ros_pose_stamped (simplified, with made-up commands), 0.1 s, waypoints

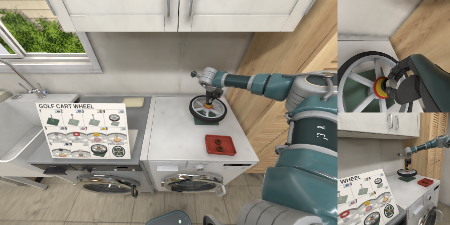R 599 -423 1007, 1 -3 -100, 40 -91 3, 15, tips 15 31 124, 24 60 125, 6 62 125, -11 43 56, -22 41 51. Base. Camera 133 -27 1453, 68 -19 -71, -27 -96 0
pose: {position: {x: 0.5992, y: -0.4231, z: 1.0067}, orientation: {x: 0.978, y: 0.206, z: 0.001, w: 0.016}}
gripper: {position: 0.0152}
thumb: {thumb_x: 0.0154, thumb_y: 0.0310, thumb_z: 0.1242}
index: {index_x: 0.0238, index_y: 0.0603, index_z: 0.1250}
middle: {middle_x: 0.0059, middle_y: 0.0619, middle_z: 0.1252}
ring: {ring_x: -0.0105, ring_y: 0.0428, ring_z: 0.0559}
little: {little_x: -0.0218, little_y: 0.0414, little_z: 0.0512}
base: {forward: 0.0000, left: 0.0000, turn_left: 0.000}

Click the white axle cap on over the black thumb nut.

pose: {position: {x: 0.5983, y: -0.4227, z: 1.0297}, orientation: {x: 0.978, y: 0.206, z: -0.001, w: 0.017}}
gripper: {position: 0.0209}
thumb: {thumb_x: 0.0154, thumb_y: 0.0278, thumb_z: 0.1245}
index: {index_x: 0.0229, index_y: 0.0628, index_z: 0.1251}
middle: {middle_x: 0.0058, middle_y: 0.0645, middle_z: 0.1254}
ring: {ring_x: -0.0098, ring_y: 0.0433, ring_z: 0.0565}
little: {little_x: -0.0211, little_y: 0.0406, little_z: 0.0521}
base: {forward: 0.0000, left: 0.0000, turn_left: -0.001}
